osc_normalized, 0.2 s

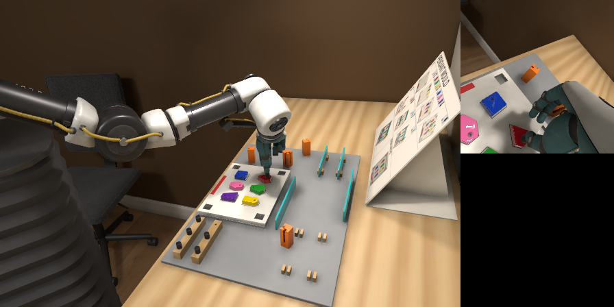R 622 -167 64, 0 -1 -100, 50 87 -1, 18, tips 14 31 124, 23 64 125, 6 64 125, -10 40 66, -21 39 60. Base. Camera 222 -856 559, 35 80 -49, 89 -45 -10

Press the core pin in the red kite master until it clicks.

[-0.074, -0.026, 0.116, 0.000, 0.000, 0.000, 0.58, 0.000, 0.000, 0.000, 0.000, 0.000, 0.000, 0.000, 0.000, 0.000, 0.000, 0.000, 0.000, 0.000, 0.000, 0.000, 0.000, 0.000, 0.000]
